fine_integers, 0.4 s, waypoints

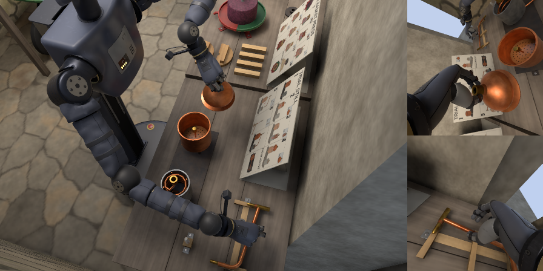R 700 -341 69, 12 30 -94, 99 -3 12, 32, tips 15 24 125, 24 70 125, 7 70 125, -10 40 66, -22 39 60. L 434 72 296, 33 32 -89, -55 83 10, 20, tips 16 -28 124, 24 -64 125, 6 -63 125, -10 -43 56, -22 -42 51. Base. Camera 680 -607 1217, -21 43 -88, 94 34 -6
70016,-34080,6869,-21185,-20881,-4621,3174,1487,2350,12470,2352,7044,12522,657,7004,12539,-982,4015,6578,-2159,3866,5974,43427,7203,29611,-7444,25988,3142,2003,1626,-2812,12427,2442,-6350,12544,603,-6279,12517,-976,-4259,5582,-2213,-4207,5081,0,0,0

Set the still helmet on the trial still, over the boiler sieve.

69982,-34094,6909,-21183,-20883,-4625,3190,1472,2338,12499,2350,7078,12580,655,7006,12511,-986,4052,6585,-2136,3913,5966,39773,-1158,30775,-4241,25977,1617,528,1718,-4670,11840,2246,-5287,12192,580,-5476,12203,-989,-4247,5600,-2182,-4209,5077,16,0,-1
